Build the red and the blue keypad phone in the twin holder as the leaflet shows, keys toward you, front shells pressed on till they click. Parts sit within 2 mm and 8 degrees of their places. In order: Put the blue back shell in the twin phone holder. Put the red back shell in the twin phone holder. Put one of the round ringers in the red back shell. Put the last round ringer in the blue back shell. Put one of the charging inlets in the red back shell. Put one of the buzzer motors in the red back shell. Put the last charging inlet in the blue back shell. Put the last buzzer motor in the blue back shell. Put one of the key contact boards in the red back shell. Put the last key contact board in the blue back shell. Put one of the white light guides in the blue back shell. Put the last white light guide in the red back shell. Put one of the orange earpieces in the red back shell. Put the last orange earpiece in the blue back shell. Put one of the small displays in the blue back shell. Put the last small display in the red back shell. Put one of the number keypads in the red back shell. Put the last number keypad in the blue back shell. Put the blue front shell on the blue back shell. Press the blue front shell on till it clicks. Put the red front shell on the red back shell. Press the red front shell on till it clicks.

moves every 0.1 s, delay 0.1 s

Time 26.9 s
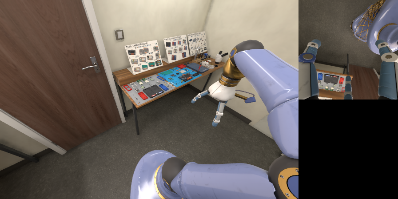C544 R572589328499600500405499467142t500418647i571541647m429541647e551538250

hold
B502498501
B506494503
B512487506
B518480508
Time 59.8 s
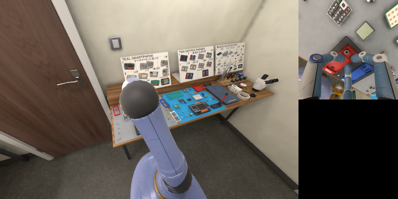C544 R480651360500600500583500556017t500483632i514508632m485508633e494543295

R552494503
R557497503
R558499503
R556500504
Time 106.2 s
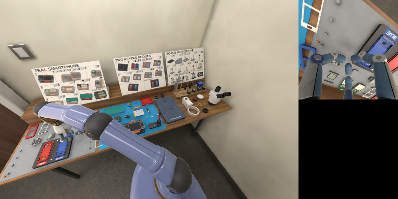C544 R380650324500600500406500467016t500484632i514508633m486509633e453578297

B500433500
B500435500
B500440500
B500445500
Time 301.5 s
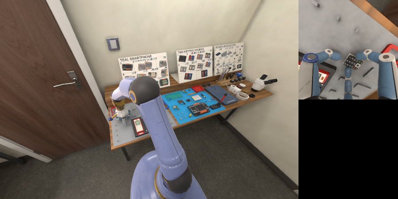C544 R452660359500600500466500594039t500472633i524513633m476514633e496549311

Rt500504498i495498497m505498497
hold
hold
Ri496499498m504499498
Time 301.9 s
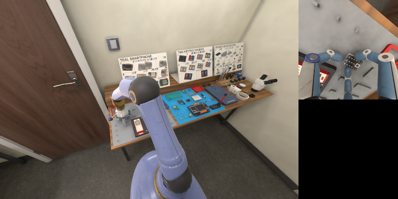C544 R452660359500600500466500594035t500477631i523512632m477512632e496549311

hold
hold
hold
hold
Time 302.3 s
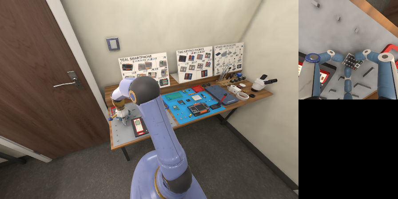C544 R452660359500600500466500594034t500477631i523512632m477512632e496549311

R500499500
R500495500
R500491500
R500487500
R500486500
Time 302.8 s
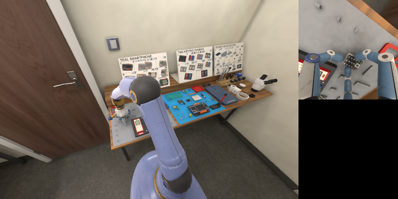C544 R452657359500600500466500594034t500477631i523512632m477512632e497548310

R500491500
hold
hold
hold
hold
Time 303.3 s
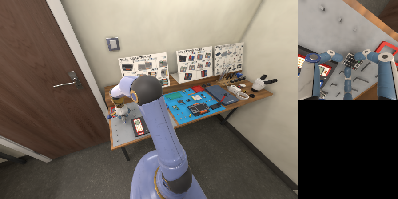C544 R452654359500600500466500594034t500477631i523512632m477512632e498547309

R501498500
R504490498499500500500
R510484494498500500500
R523487485496500500500
R535493476495500499500
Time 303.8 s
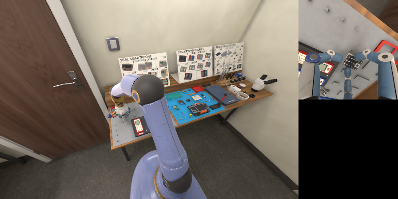C544 R454651358500600499466501594034t500477631i523512632m477512632e500545307

R542497471494501499500
R543499470493501499500
R540505473492500499500
R536510475493500499500
